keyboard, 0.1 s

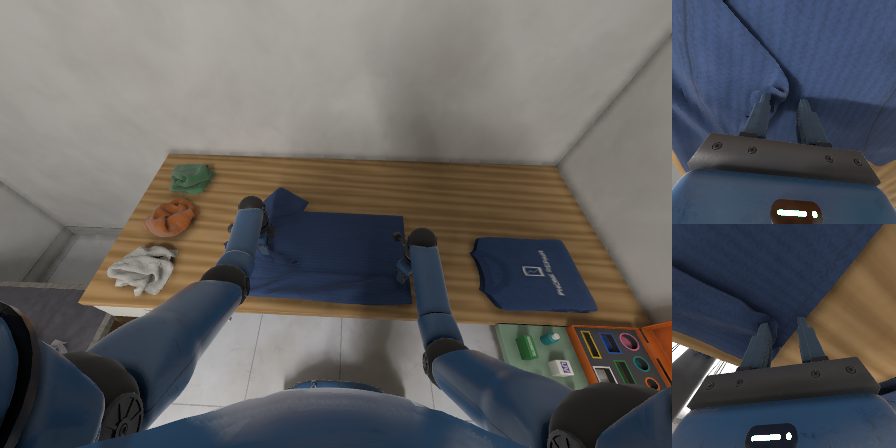R 239 867 399, 0 100 -1, 77 1 64, 37. L -255 866 516, 0 100 -1, 5 1 100, 38. Base. Head 3 54. Camera 1698, 0 81 58, 100 0 0

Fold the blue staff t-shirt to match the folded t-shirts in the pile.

R> d7 r3 w3 i1 q1 L> r3 w5 i2
